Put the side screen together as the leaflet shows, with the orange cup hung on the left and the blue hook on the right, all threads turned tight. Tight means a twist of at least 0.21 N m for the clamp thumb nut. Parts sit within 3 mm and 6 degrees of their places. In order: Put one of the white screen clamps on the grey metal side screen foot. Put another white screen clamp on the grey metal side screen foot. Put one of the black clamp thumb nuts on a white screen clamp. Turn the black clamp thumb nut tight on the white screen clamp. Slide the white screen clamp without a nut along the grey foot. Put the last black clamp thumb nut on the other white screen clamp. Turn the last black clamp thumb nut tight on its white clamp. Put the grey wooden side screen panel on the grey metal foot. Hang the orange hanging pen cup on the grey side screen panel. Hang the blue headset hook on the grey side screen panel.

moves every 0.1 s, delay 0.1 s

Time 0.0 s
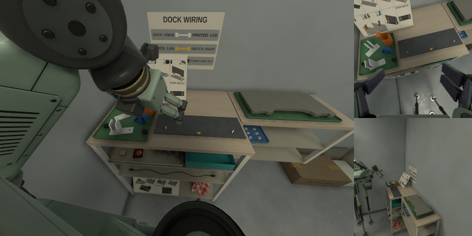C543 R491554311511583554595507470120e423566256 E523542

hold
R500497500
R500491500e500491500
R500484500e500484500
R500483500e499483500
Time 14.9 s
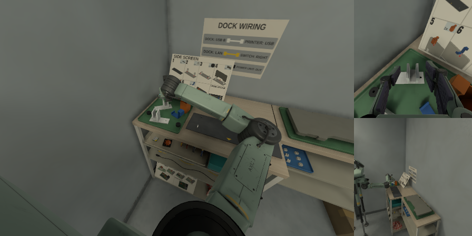C543 R486606408481565574597500524059e571583312 E523542

R497523509
R498517508
R498513506
R499509504
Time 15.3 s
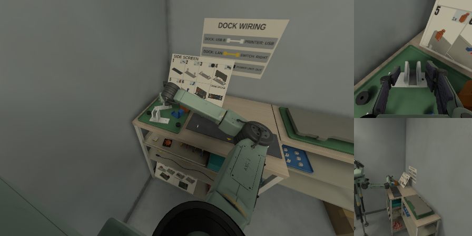C543 R485613411481565573597500525059e569587313 E523542

hold
hold
R500500500
R500500500500500500460
hold
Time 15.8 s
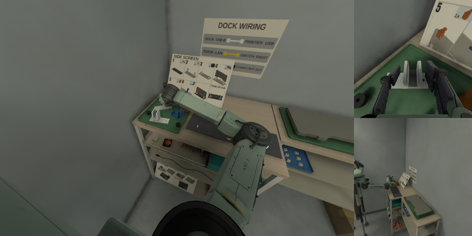C542 R485614411481565574597500525059e569588313 E523542

hold
hold
hold
hold
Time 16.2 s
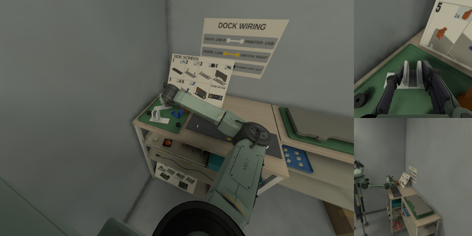C543 R485614411481565574597500525032e569588313 E523542

hold
hold
hold
hold
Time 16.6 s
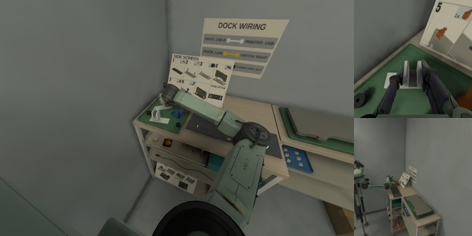C543 R485614411481565574597500525032e569588313 E523542

R498487497
R497472494
R499459488500498500500
R503454481500495500500
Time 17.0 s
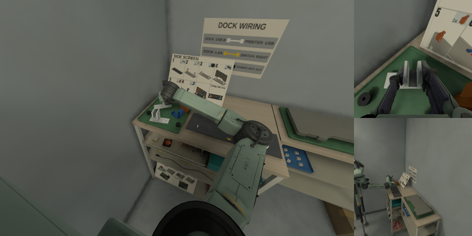C543 R485606409480565573597500525032e570583313 E523542

R514463471500489500500
R524477463500484500500
R531489461500481500500
R534494462500479500500
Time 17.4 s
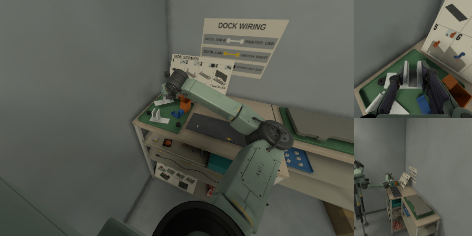C542 R491593396468565569591500542032e582581300 E523542

R536496467500479501500
R539498471500479501500
R543500476499480500500
R547501481499479500500
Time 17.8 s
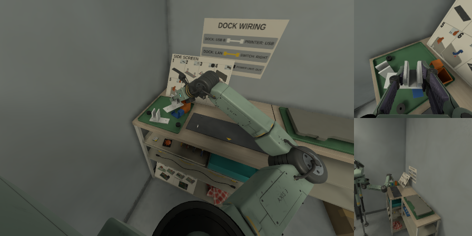C543 R507592383450565557575500566032e592591283 E523542

R551502486500479500500
R552505490500479500500
R548510492500482500500
R541516494500485500500
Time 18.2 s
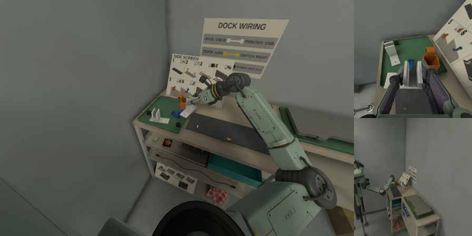C542 R527593377435565540552500585032e593598277 E523542

R528522496499490500500
R516526498499494500500
R507524499
R503518500500499500500
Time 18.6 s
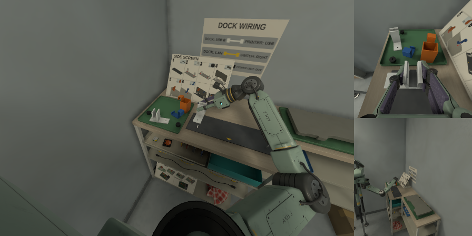C543 R538602375430565531541500591032e593603276 E523542

R501510500
hold
hold
hold
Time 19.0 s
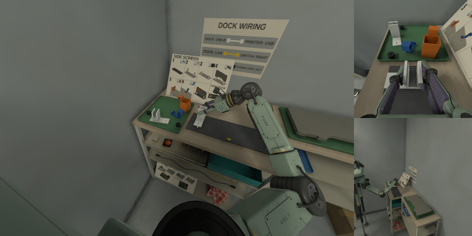C543 R538606375430565531541500591032e593605275 E523542

hold
R500501500
R500503501
R501504501500499499500
R501505501
R500505500
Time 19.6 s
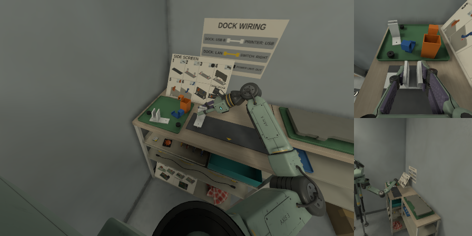C543 R538607376431565530540500592032e592605276 E523542

R500505500
R500505500
R500505500
R500505500
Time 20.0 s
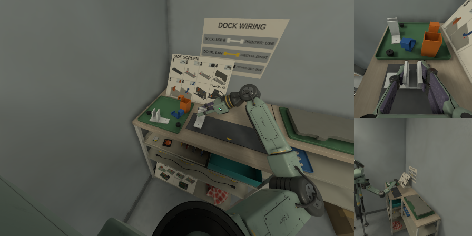C543 R538610376430565530540500592032e592607275 E523542

R501505500
R500505499
R500506499500500500500
R501505500
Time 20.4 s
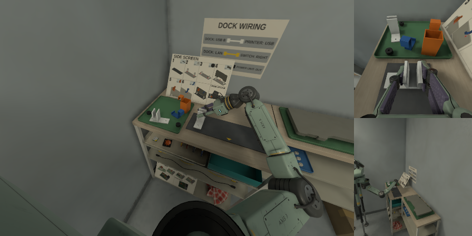C543 R538612376430565530540500592032e592608275 E523542

R501505500
R501504500
hold
R500500500
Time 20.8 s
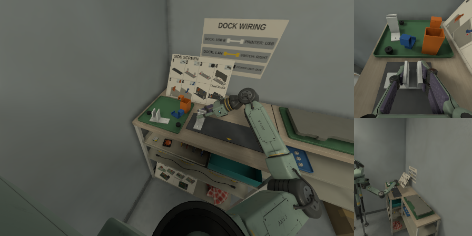C542 R538613376430565530540500592032e592609275 E523542

hold
hold
hold
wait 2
R500500500500500500515
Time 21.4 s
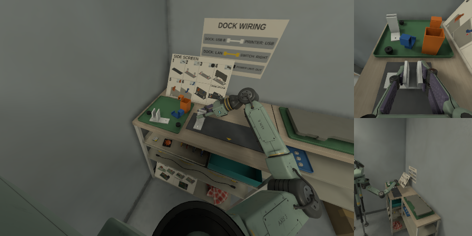C543 R538613376430565530540500592032e592608275 E523542

hold
hold
R500500500
hold
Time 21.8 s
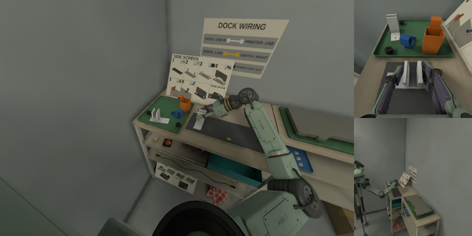C543 R538613376430565530540500592047e592609275 E523542

hold
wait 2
R505487498
R508473496
R503461495500500499500
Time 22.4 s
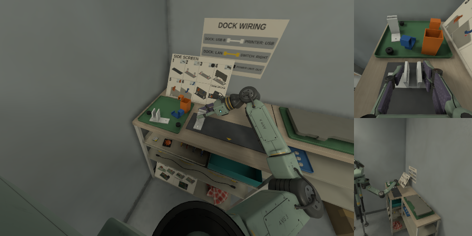C543 R540608375430565530540500592047e593606275 E523542

R491459496500499498521
R471472499499497497500
R453487502498495496500
R443496503498495496500
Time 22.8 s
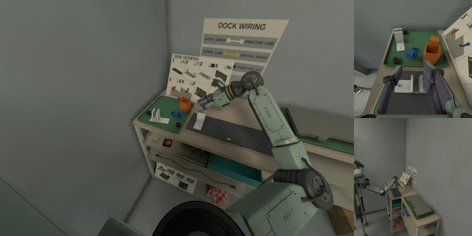C542 R529596375432568526536500593058e592596281 E523542

R443498503499496496500
R444498503499496496500
R442499504499495495500
R442500504499495495500
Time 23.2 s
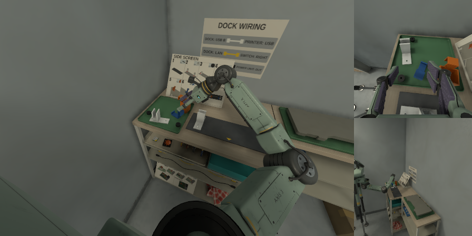C542 R505595376436574520530500595068e586589293 E523542

R445501503499496496500
R450504503499496497500
R457507503499497497500
R469507502499498498500
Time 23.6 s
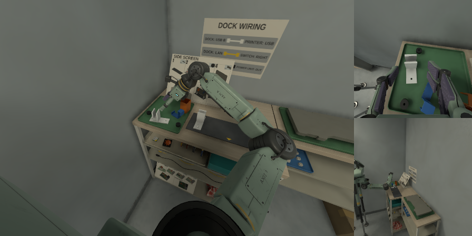C543 R484597377439578515524500597068e577584306 E523542

R481505501500499499500
R491503501
hold
hold
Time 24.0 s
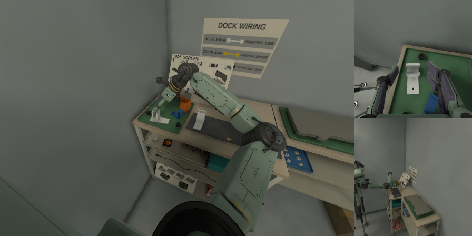C543 R479598378439578515523500597068e574583308 E523542

hold
hold
R499508500501499505500
R496516501503499511500
R494524502503500512500
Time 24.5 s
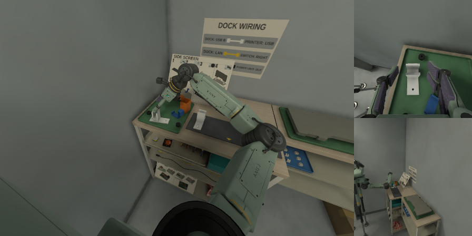C542 R478600378436575515523500597068e576590307 E523542

R491526502502500510500
R491525502501500506500
R491521501
R493514501
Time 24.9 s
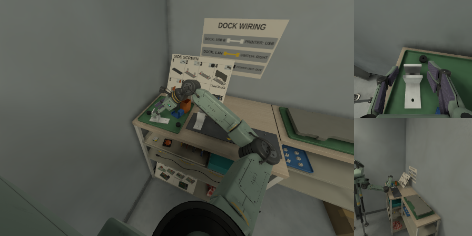C543 R475610379427566517523500597068e576601304 E523542

R495510501
R498505501
hold
R500500500
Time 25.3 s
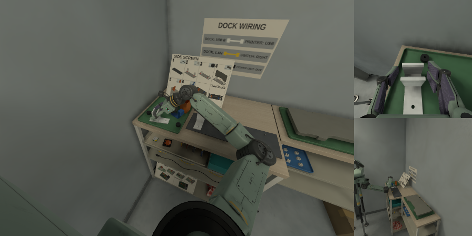C543 R473614379427566517522500597068e575602305 E523542

R500500500500500500460
hold
hold
hold
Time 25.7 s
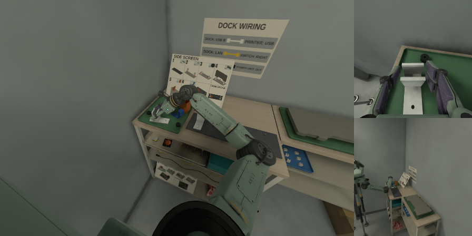C543 R473614379427566517522500597048e575602305 E523542

hold
hold
hold
hold
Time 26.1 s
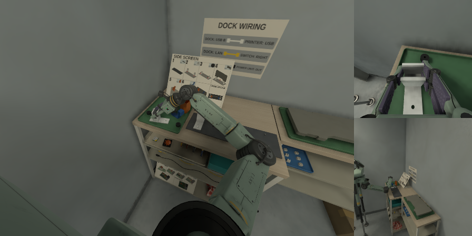C543 R473614379427566517522500597041e575602305 E523542

hold
hold
R500486500
R501472500
